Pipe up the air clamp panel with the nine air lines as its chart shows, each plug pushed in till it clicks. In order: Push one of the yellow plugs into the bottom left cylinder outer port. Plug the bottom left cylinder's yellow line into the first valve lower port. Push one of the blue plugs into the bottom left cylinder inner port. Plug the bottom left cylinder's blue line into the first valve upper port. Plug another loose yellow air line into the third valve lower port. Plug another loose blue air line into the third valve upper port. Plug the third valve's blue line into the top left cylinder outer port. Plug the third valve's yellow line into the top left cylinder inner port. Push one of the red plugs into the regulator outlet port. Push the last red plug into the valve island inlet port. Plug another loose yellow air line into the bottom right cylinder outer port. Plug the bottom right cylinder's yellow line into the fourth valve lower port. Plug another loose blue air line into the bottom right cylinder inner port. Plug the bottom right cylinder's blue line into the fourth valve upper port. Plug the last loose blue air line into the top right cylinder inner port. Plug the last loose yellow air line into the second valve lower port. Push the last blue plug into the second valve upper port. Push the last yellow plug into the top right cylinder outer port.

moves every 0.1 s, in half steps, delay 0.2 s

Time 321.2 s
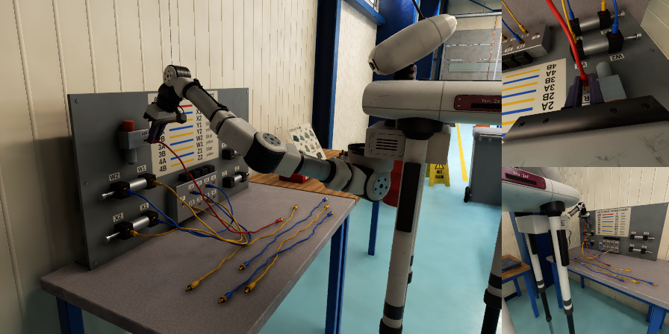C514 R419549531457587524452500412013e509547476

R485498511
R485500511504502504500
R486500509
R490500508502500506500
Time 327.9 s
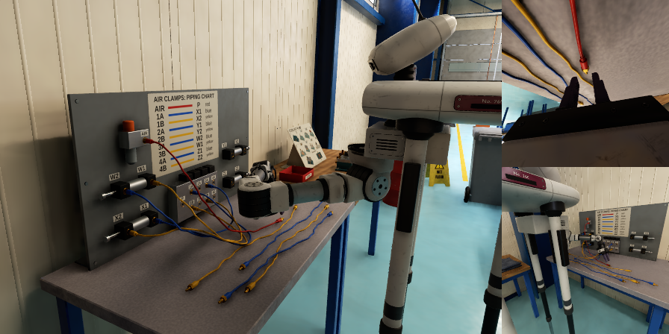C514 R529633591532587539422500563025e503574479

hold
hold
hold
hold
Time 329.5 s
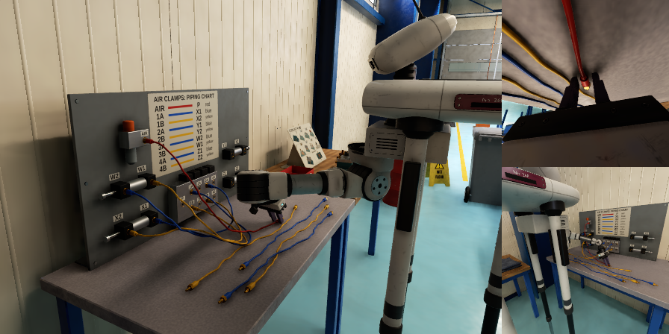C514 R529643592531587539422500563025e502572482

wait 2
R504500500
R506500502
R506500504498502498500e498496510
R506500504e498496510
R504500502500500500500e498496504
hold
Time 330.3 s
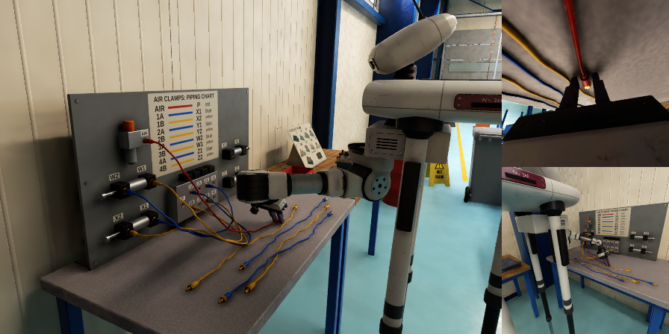C514 R530643592532587538423501564025e502571483

R502502500
hold
hold
hold
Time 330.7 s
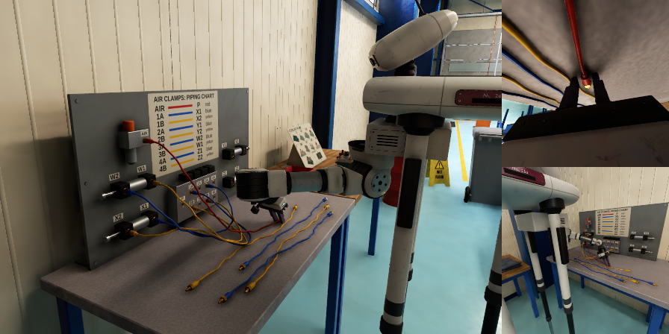C514 R531643592532587538423500563025e502571483

R500500500500500500475
hold
hold
hold
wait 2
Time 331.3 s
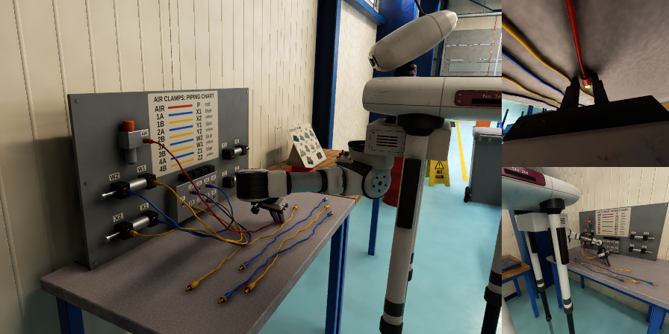C514 R531643592532587539423500563014e502571483

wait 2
R504496498
R508484496498498500500
R512462491500490500500
R513442485500478500500
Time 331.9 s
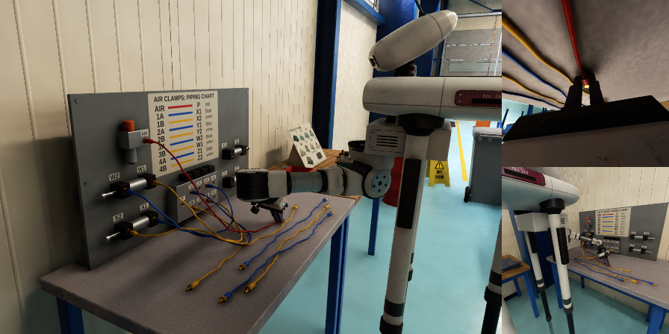C514 R531642592532587538423500563013e502570482

R503420478500466500500e520432459
R485404473500458500500e528422447
R453400468500452500500e539424436
R426406463500448500500e545434432
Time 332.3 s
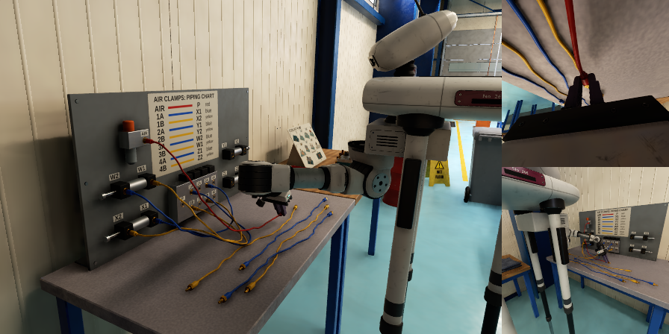C514 R532629588524587543412500548013e506558474

R402420464500446498500e545446438
R388436463502444500500e542454450
R378452463500444500500
R376462460500444500500e521496469
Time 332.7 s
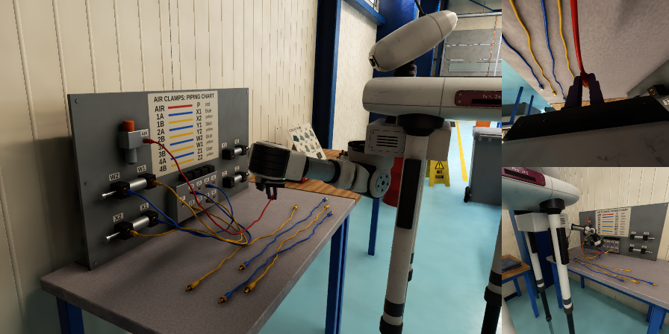C514 R517611581507587549401501513013e515546462

R374470462500444500500e513502479
R372476462500444502500
R369478466498444502500e498498504
R369478472498444502500e487506515
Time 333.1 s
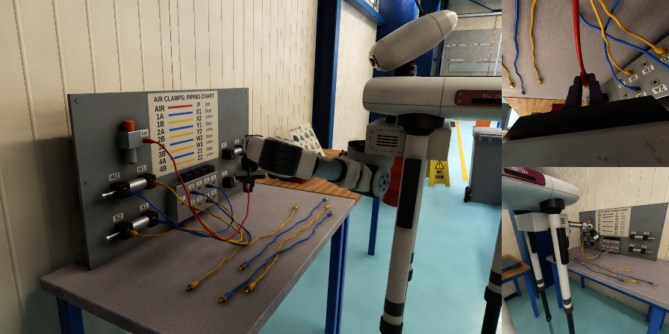C514 R488603572485587548405501469013e518544457

R367486478500444502500e483496531
R369500482500444502500e480486543
R380530489500444502500e472496553
R400560496498446502500e467508557
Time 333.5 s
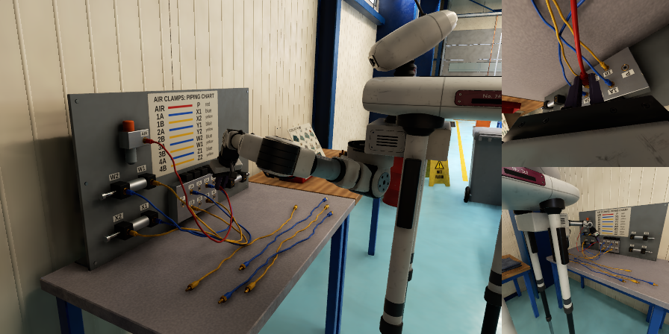C514 R461600567468587538425501434013e515544463

R432578501498456502500e470516549
R464578502500466502500e476522537
R486560503500482502500e485520519
R496540502e489516514
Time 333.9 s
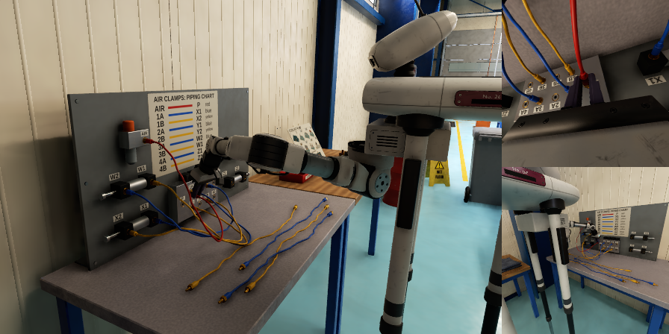C514 R445613566458587525450501414013e509547472

R500520502
R500510502500500500500
hold
hold
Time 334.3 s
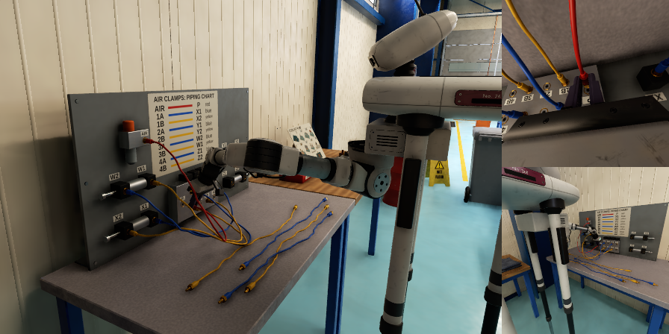C514 R444619567456587524452500412013e508549473

hold
R496500506
R490500510
R483500513498500500500
R479500513
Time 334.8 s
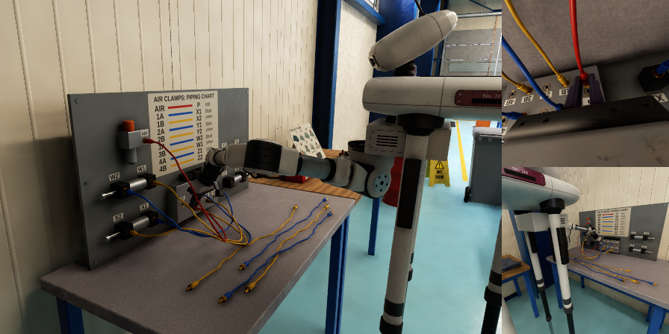C514 R444619568457587524452500412013e507550475

R477500513500500502500
R479500511
R479502511502500502500
R479504511502500504500
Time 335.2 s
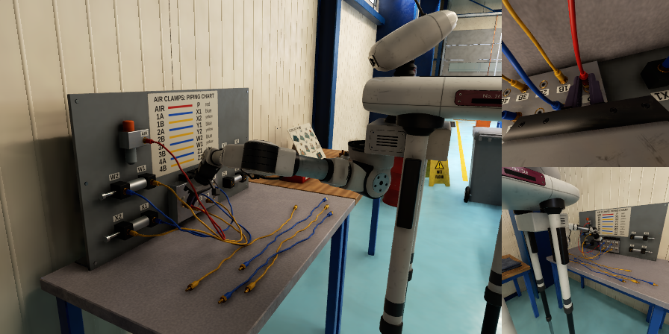C514 R440619570456587524452500412013e506551478

R482504509
R482504509502500504500
R486504507
hold
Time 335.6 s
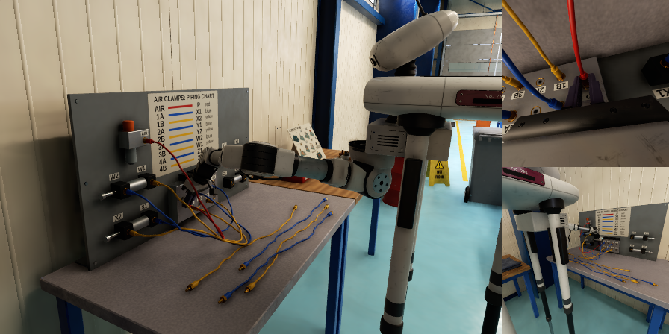C514 R438619571455586524452499412013e505552479

hold
R494504504
R498504500
R502504498
R504504498
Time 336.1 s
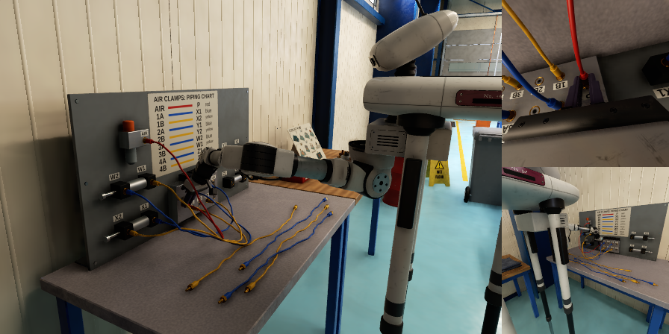C514 R438619571455586524452499412013e505552479

hold
hold
R500500500500500500500
hold
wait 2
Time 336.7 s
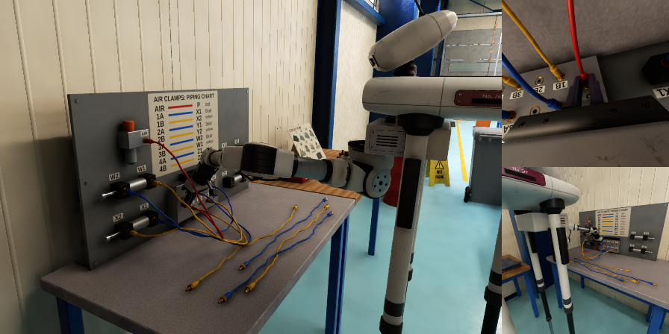C514 R438619571454585524452499412013e505553479

R500500500500500500512
hold
hold
hold
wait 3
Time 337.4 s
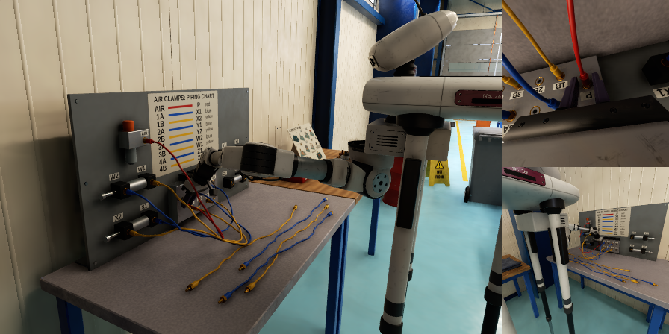C514 R438619571454585524452499412025e505553479

hold
hold
hold
R500500498
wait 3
R504490498
R510478498502502498500
R518454499502506498500
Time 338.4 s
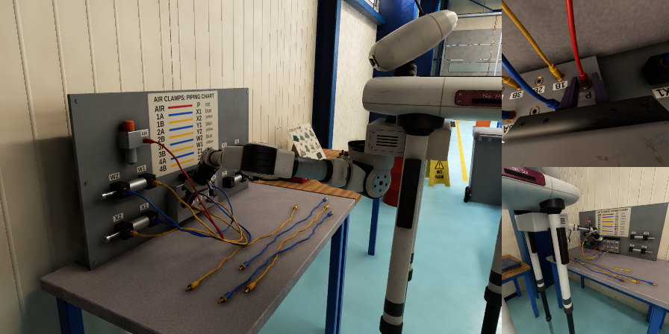C514 R438619571454585524452499412025e506552478

R530434503500512498500e517466481
R559428517500522500500e519460481
R589436532500532500500e521462479
R608462545500536498500e515476485
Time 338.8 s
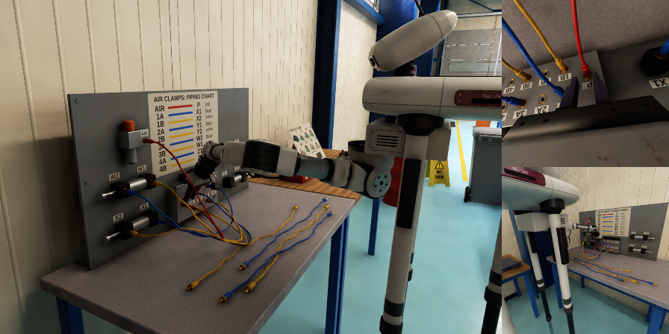C514 R442608571456585528447500415025e509546474

R618488553500538498500e506492494
R621508559500538498500e498500504
R621516559500538498500e493504512
R621514559500538498500e491502520
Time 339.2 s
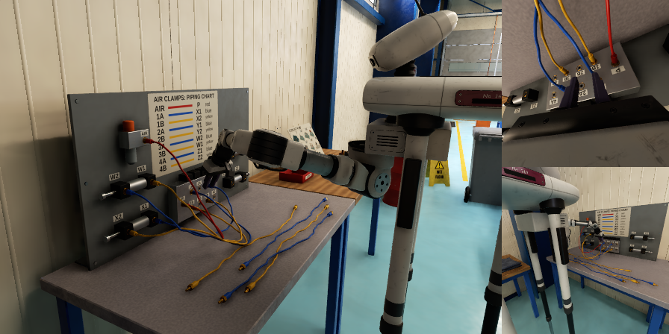C514 R465602580465586538427500431025e510543473

R623514560498538498500
R623514562498538500500
R621516561500538500500e482510545
R619520559500538498500e484504551
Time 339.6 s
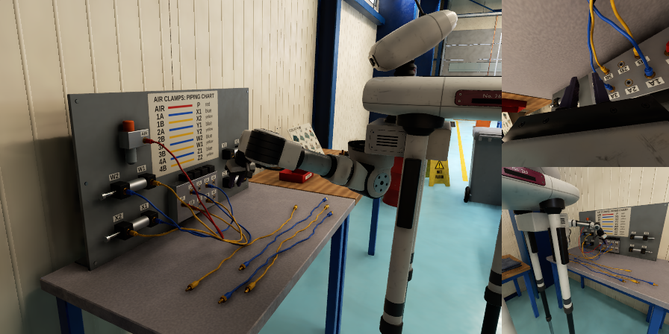C514 R490605592476586545412500453025e508544478

R619524559500538498500
R618532557500538498500
R616538557500536498500e481522577
R612546557498536500500e482524585
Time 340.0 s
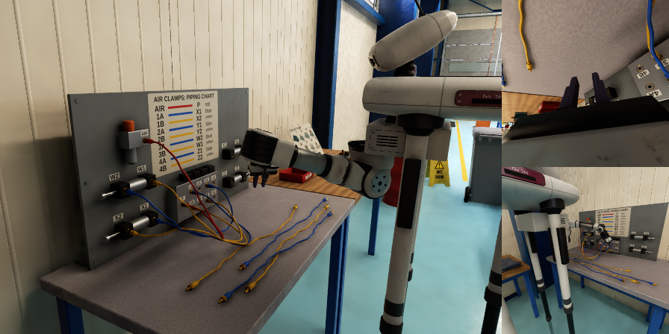C514 R518610606491586550402500481025e504547490

R609552559498538500500e486528593
R602560559500538500500e490536594
R589562560500534500500e496538596
R570560555500528500500e500542586
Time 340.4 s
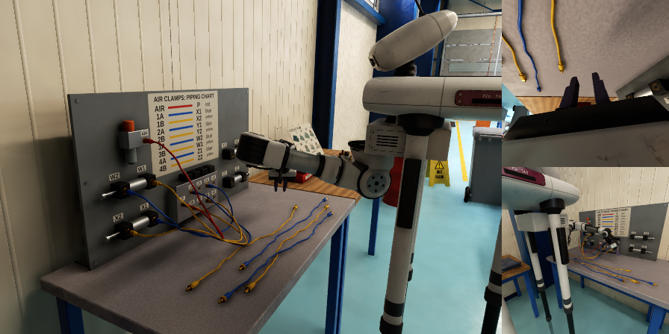C514 R538619617503587550400500505025e501552509

R550552548500522500500e501538566
R529538533500512500500e504526546
R515524523
R505512512
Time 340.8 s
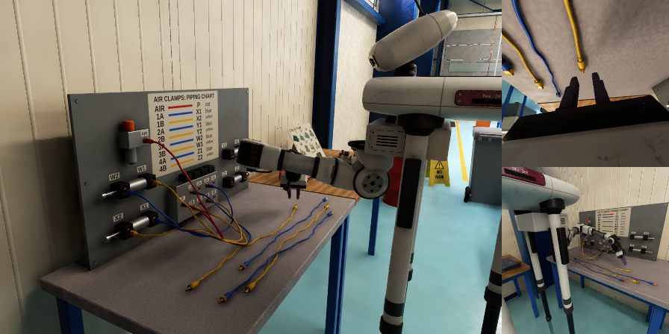C514 R551631628512587548403500523025e502559524

hold
hold
hold
hold
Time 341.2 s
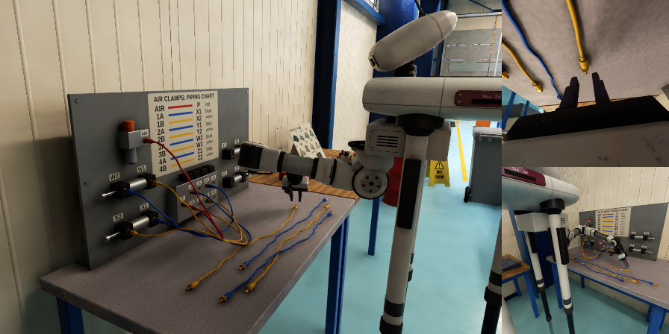C514 R552633630512587548403500524025e502560526

R498506500500502500500
R498514500500504500500
R498526500500506500500
R500534500502508500500
R498536500502508500500
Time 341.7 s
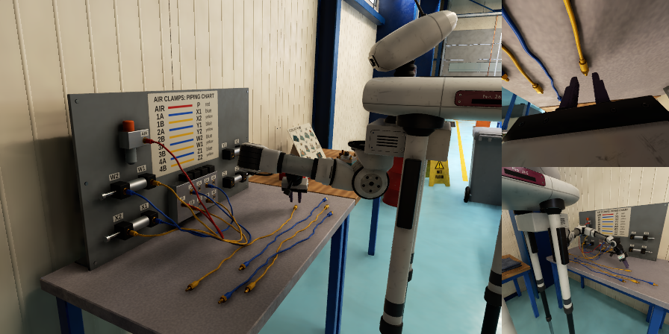C514 R552636630513587548403500526025e502562526

R498532500500506500500
R498522500
R500514500e502502506
R500506500
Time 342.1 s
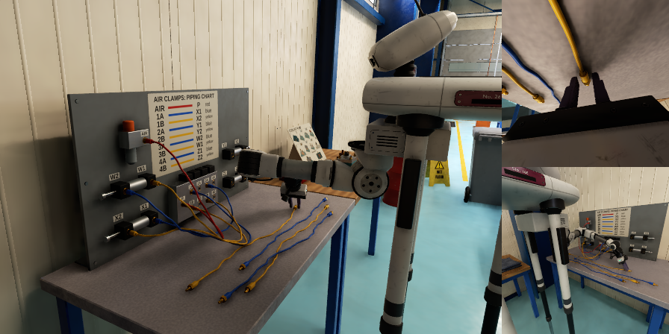C514 R552642630515587548405500530025e501567526

R500502500
hold
hold
hold
R502500500500500500474
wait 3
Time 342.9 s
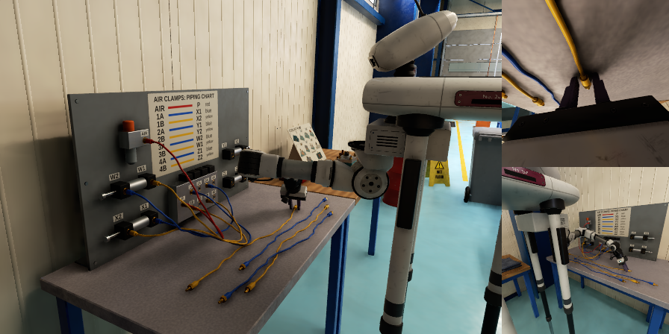C514 R552643630515587548405500530025e501567526

hold
hold
hold
hold
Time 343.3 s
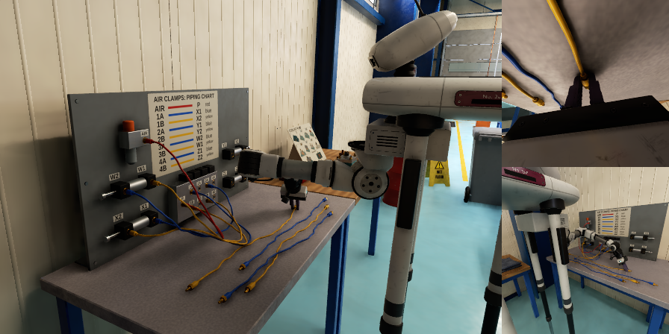C514 R552643630515587548405500530013e501567526

hold
hold
R498492500
R498480502500498500500
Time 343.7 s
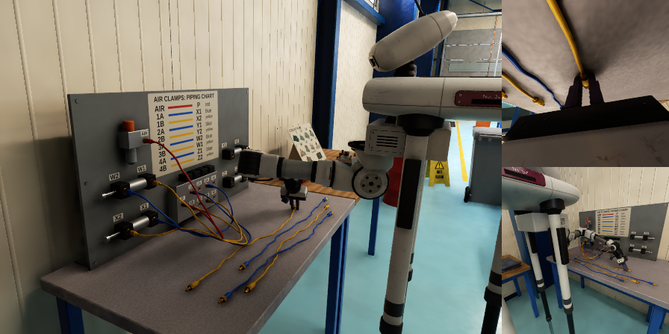C514 R552643630515587548405500530013e501567526

R492466506500490500500
R484460509500478500500
R467456521500466500500e504474506
R451458532500456500500e507470516
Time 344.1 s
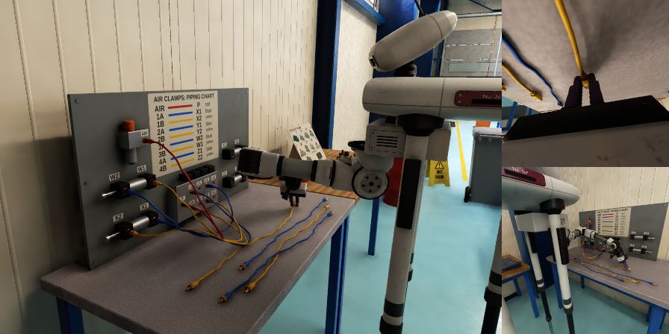C514 R549636631510587549402500520013e501564526

R436464545502450502500e511476529
R430474553502446502500e512486537
R425480557500444502500e516494549
R427480561500444500500e520492555
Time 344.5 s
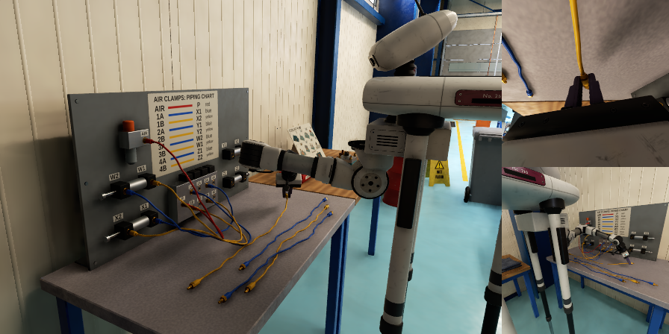C514 R538630639495586550401500489013e503559531

R433476567502444502500e525490563
R441472571502444502500e533492574
R449466576502444502500e542492584
R453464576500444502500e550496588
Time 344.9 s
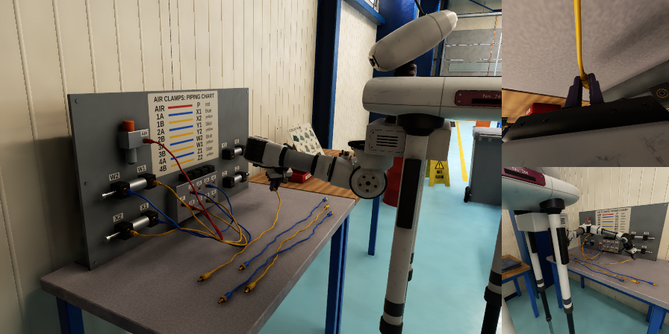C514 R524625652476587544413500451013e508558544

R447472572500444502500e554502584
R441484563502448502500e554512580
R440498551502456502500e551516568
R444504538500466502500
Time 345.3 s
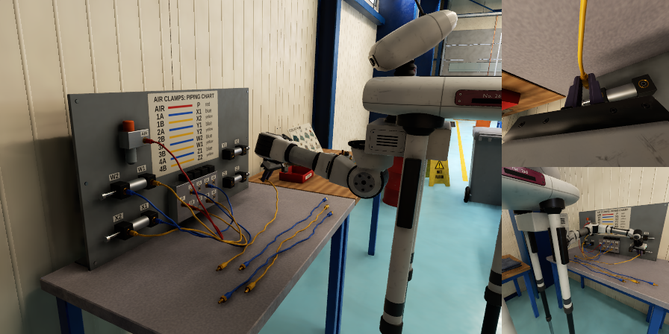C514 R513620667461587531438500421013e519558561

R457506524500480502500
R471506515
R484504509
hold
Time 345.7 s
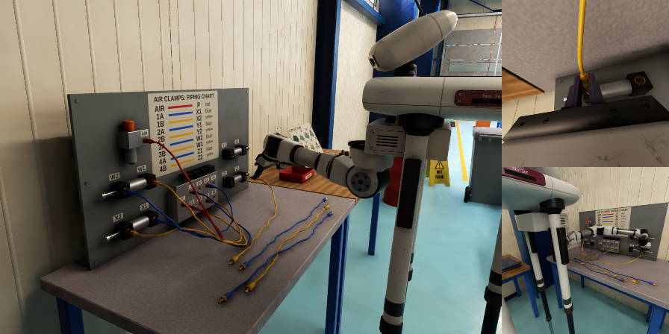C514 R504621673456586524452500412013e526562569

hold
hold
hold
R492504502
R484508505
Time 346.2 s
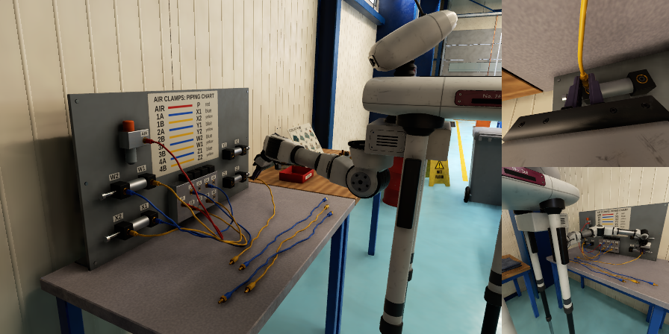C514 R503621673456586524452500412013e526562570

R478506509502500498500
R477502511
R477500511
R479500513500500502500
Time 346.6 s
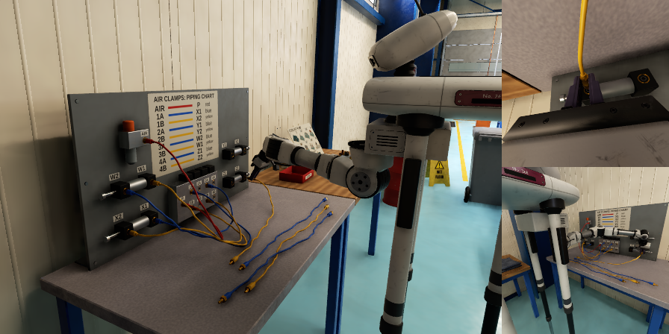C514 R500622675456587525452501412013e527564571

R477502511500498504500
R478502509502498504500
R475502511504500506500
R473502511
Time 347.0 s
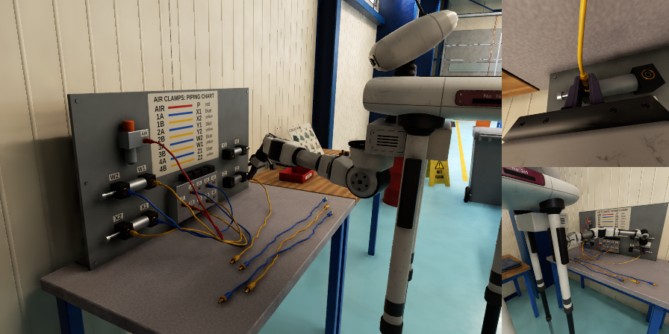C514 R497622677456587524452500412013e529566573

hold
hold
R490504504
R494504500
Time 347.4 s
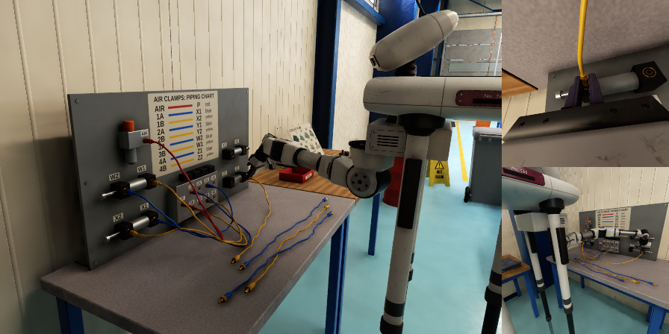C514 R496622677456586524452500412013e530566574

R498504498
R500504496
hold
R500502496
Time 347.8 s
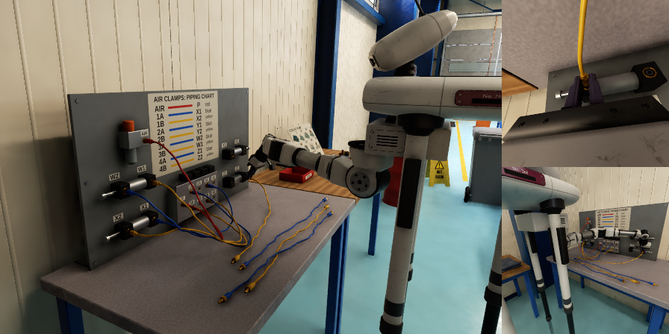C514 R496622677455585526452501412013e528566572

hold
hold
R500500500500500500500
hold
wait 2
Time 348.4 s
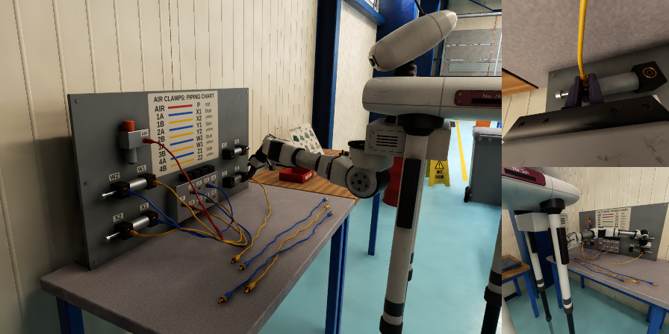C514 R496622677455585526451501413013e528566572

R500500500500500500513
hold
hold
hold
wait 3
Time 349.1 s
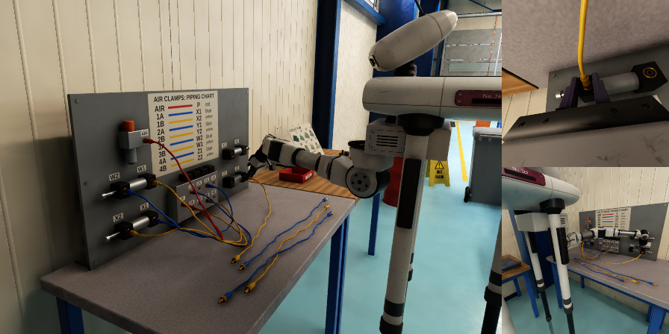C514 R496622677455585526451501413026e528566572

hold
R506494492498500502500
R513486483498498502500
R522472465498494500500
R524460445500488500500
R524456419500478500500e460450446
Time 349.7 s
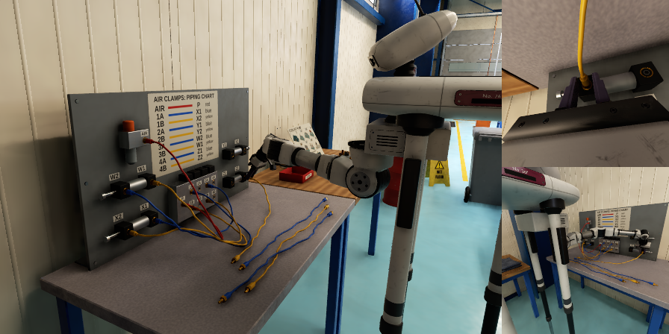C514 R498621675454585525452500412026e526563570

R519458395500468498500
R513466376498464498500
R506472370498464498500e457460422
R500480368498462498500e463462422
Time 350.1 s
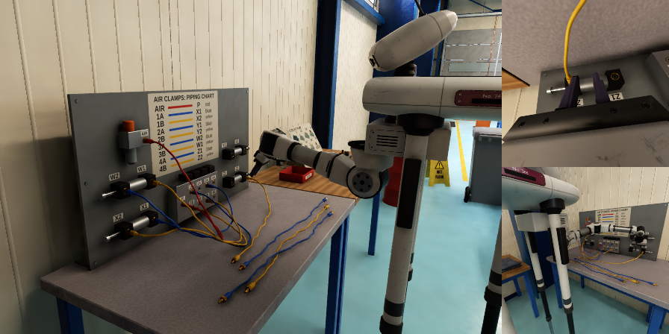C514 R503612657450585517468500405026e517554556

R498482368498462498500e467466420
R498486368498462498500e470472417
R496490366500462500500e474476417
R496492366500462500500e478478415
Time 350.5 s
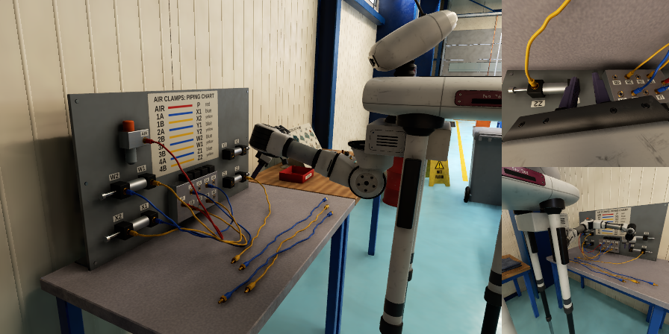C514 R503607630448585504492500400026e509547540

R496494366498462498500e482482413
R494496366498462498500e486484411
R494500366498462498500e488488407
R496504366498462498500e492490406
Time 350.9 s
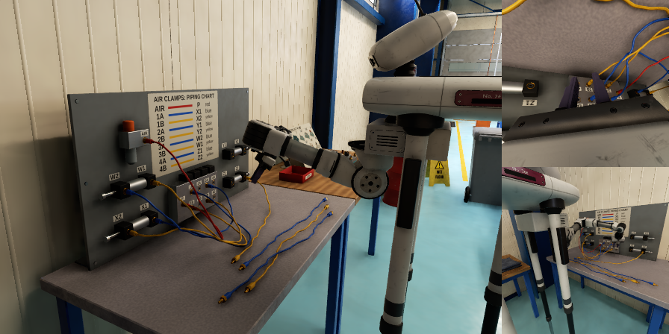C514 R502606600449585489522500402026e505543521

R496508368500462498500e498492402
R496512368500462498500e502498400
R494516368498462498500e507502398
R494520370498462498500e513502398
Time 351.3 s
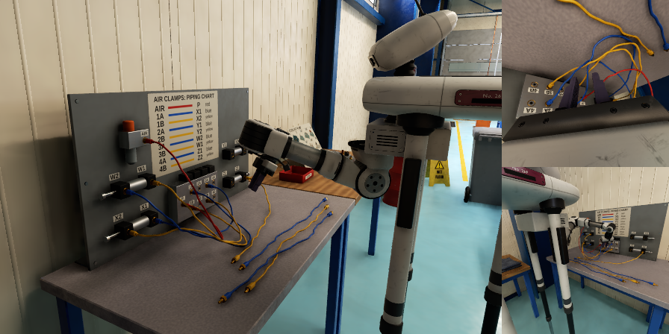C514 R501607576454586478543500410026e505541501

R496526370500462498500e521504397
R496530372500464500500e525510395
R494534372500464500500e531514397
R492540376500464500500e536514402
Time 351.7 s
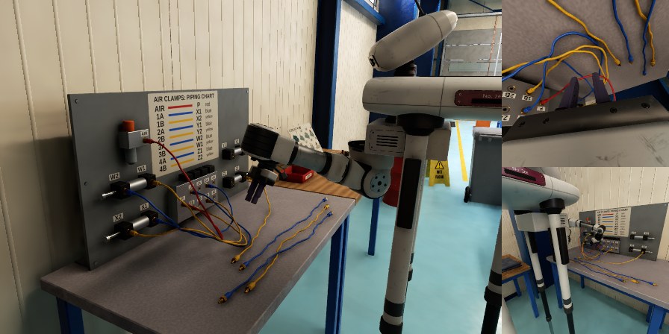C514 R500611549462586467565500424026e508542479

R489546379500464498500e540516406
R483550387500466498500e542518418
R477554397498468500500
R469556423498472500500
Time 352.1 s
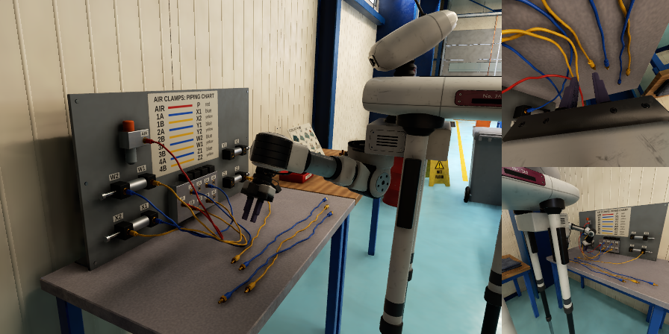C514 R498620524472587459582500443026e516546460

R466552452500480500500
R469538481500490500500
R478524497
R488510503
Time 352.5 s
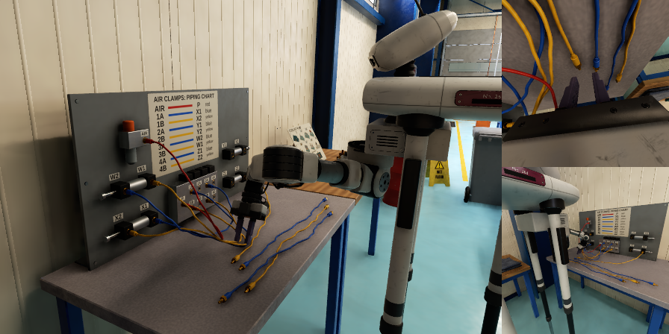C514 R491632510480587454591499459026e519552453

hold
hold
hold
hold
